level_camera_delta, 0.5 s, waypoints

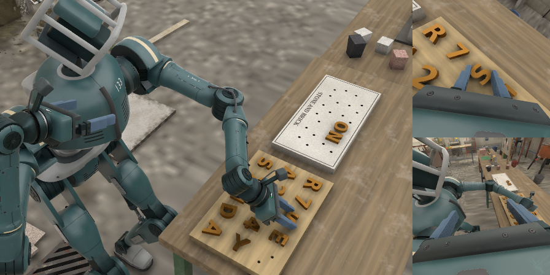R -247 646 756, 57 38 73, 82 -13 -56, 110. L 231 1005 747, 72 69 -1, -2 0 -100, 44. Base. Camera 1020, 0 69 72, 100 -1 0

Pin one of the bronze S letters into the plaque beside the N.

R500500500 L508455515500509500490
